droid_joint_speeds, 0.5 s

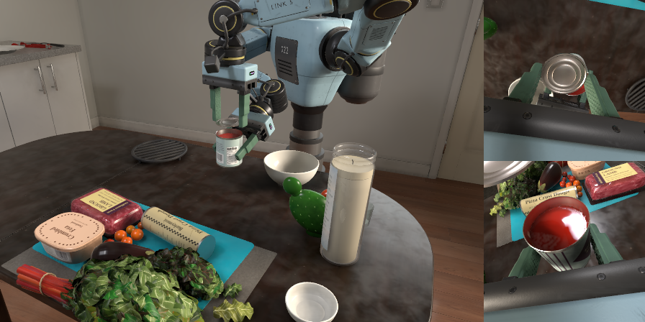R joints 83 -23 -104 81 21 -75 95, 417 284 133, 79 39 -47, 44 -90 0, 64. L joints -38 130 37 104 119 -76 68, 428 324 230, 0 -1 -100, 54 -84 1, 62. Torso joints 186. Camera 704 1031 483, -36 -83 -43, -92 40 0

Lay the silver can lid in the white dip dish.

[0.01, 0.02, 0.01, 0.05, 0.00, -0.01, -0.01, 0.51, -0.01, 0.01, -0.01, -0.02, -0.02, 0.01, 0.00, 0.53, 0.000]
